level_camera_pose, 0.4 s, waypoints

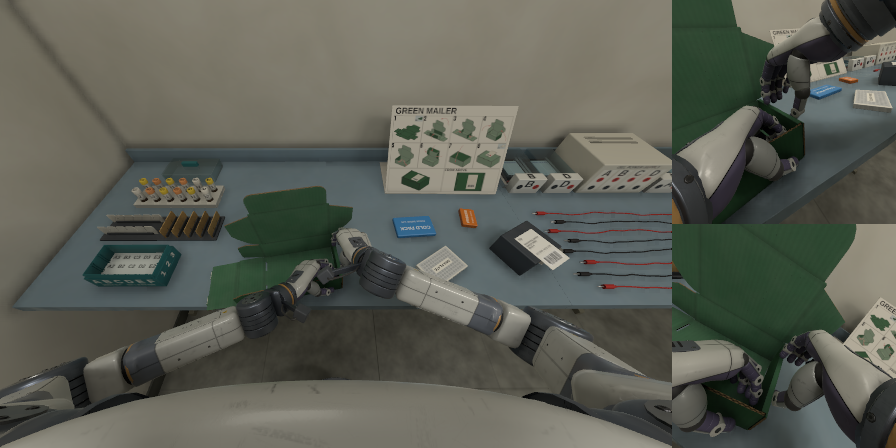R 8 557 334, -22 95 21, -20 -25 95, 54, tips 12 12 124, 22 81 126, 4 81 125, -12 82 122, -27 83 109. L -14 605 278, 61 78 16, -17 32 -93, 26, tips 17 -24 125, 20 -65 124, 4 -67 125, -12 -63 122, -28 -64 109. Base. Head 0 52. Camera 637, 0 79 62, 100 0 0
R502639333478595521480475595054t500500500i500500500m500500500r500500500l500500500 L496651319561578516483532407026t500500500i500500500m500500500r500500500l500500500 B500500500 E500500

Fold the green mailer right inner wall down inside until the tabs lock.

R501641333478594524481471594060t525495500i497502501 L498652319564575516485533407025t499497500i501497500l501500500 E499500
